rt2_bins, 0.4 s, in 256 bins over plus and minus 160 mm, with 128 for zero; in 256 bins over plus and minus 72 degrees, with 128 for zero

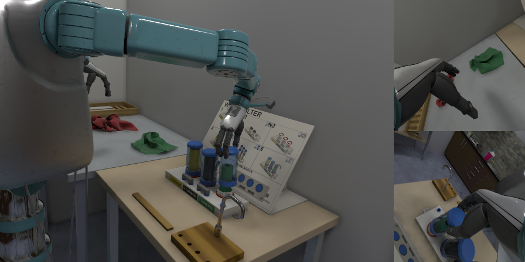R 422 -402 175, 1 1 -100, -100 2 -1, 46, tips 15 14 124, 22 76 125, 4 75 125. L 459 237 246, 0 0 -100, -100 0 0, 96, tips 15 12 123, 21 -106 124, 4 -106 125. Base. Camera -364 -775 480, 81 51 -28, 55 -83 7

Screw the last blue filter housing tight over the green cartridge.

0 128 128 108 128 128 128 171 128 128 128 128 128 128 128 128 128 128 128 128 128 128 128 0 128 128 128 128 128 128 128 128 128 128 128 128
